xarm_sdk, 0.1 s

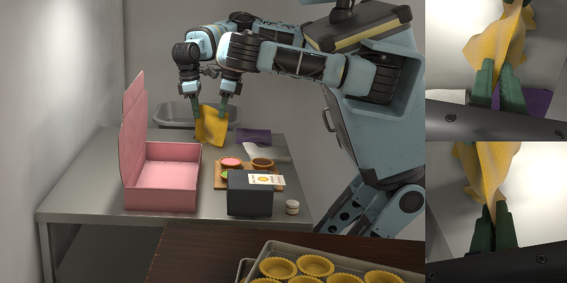R 519 -97 101, -19 1 -98, 6 100 0, 3. L 437 -89 111, 19 -1 -98, -6 -100 0, 10. Base. Camera 460 1450 580, 0 -94 -35, -100 -1 3
right.set_servo_cartesian([518.9, -97.5, 101.3, -179.9, -10.8, 176.4])
right.set_gripper_position(24)
left.set_servo_cartesian([437.1, -88.7, 110.6, -179.8, -11.2, -3.7])
left.set_gripper_position(74)
base.move(0.0, 0.0, 0.0)

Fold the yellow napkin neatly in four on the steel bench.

right.set_servo_cartesian([518.4, -99.7, 113.3, -179.9, -10.9, 176.4])
right.set_gripper_position(0)
left.set_servo_cartesian([437.6, -90.7, 122.6, -179.8, -11.2, -3.7])
left.set_gripper_position(39)
base.move(0.0, 0.1, 0.0)
